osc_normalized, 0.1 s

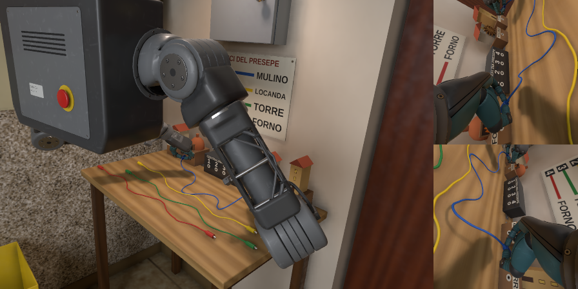R 470 -199 826, 38 -38 -84, 69 72 -2, 2, tips 16 34 106, 19 57 109, 6 45 62, -10 43 55. L 544 196 824, 48 24 -84, -41 91 3, 2, tips 17 -34 106, 19 -58 109, 6 -45 62, -10 -43 55. Base. Camera -394 -597 1308, 79 53 -32, 57 -82 6

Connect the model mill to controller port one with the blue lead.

[0.024, 0.006, -0.002, 0.012, 0.011, 0.133, 1.00, 0.000, 0.000, 0.000, 0.000, 0.000, 0.000, 0.000, 0.000, 0.000, 0.000, 0.000, 0.000, 0.018, -0.025, -0.003, 0.003, 0.003, -0.139, 1.00, 0.000, 0.000, 0.000, 0.000, 0.000, 0.000, 0.000, 0.000, 0.000, 0.000, 0.000, 0.000, 0.000, 0.000, 0.000]
